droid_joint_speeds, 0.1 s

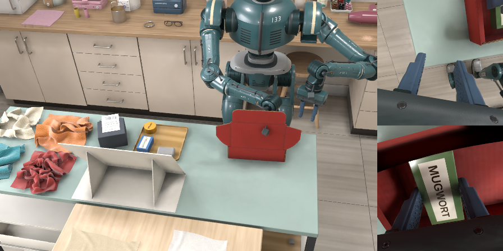R joints 67 -5 -76 60 62 -92 60, 491 72 40, 0 0 -100, 4 -100 0, 48. L joints 52 54 -49 123 69 -99 34, 416 218 135, 18 -8 -98, -39 -92 0, 41. Torso joints 388. Base. Camera 1784 64 1273, -73 -19 -66, -19 98 -6

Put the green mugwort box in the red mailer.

[-0.07, -0.04, -0.03, -0.11, -0.05, 0.10, -0.05, 0.65, 0.00, 0.00, 0.00, 0.00, 0.00, 0.00, 0.00, 0.63, 0.000, 0.000, 0.000, 0.00]
